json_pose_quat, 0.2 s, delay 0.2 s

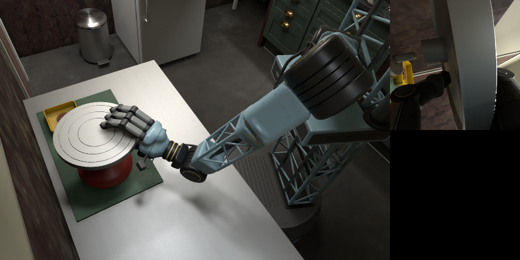R 753 141 187, 86 -45 24, -29 -6 95, 2, tips 0 -18 175, 30 5 175, 0 8 178, -30 13 179. Camera 649 718 892, -15 -59 -79, -99 14 8
{"arm": {"position": [0.753, 0.141, 0.187], "rotation": [0.632, 0.556, 0.268, 0.469], "gripper": 0.002, "thumb": [0.000, -0.018, 0.175], "index": [0.030, 0.005, 0.175], "middle": [0.000, 0.008, 0.178], "ring": [-0.030, 0.013, 0.179]}}

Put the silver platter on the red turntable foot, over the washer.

{"arm": {"position": [0.754, 0.140, 0.183], "rotation": [0.631, 0.556, 0.263, 0.472], "gripper": 0.000, "thumb": [0.000, 0.005, 0.164], "index": [0.030, 0.002, 0.174], "middle": [0.000, -0.002, 0.173], "ring": [-0.030, -0.008, 0.169]}}
